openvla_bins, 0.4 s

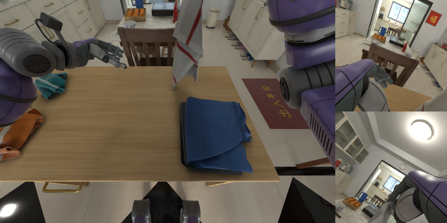R 81 -397 262, -19 -19 96, -17 -96 -22, 0, tips 14 50 120, 21 60 126, 4 51 122, -12 50 122. L -163 -185 406, 77 11 63, 34 77 -54, 72, tips 15 -4 124, 21 -90 126, 4 -90 125, -12 -91 122. Base. Head 0 54. Camera 1215, 0 -58 -81

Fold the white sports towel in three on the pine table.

128 128 128 128 128 128 0 128 128 128 128 128 128 128 128 128 128 128 128 128 128 128 128 128 128 191 128 128 128 128 128 128 128 128 128 128 128 128 118 183 128 128 128
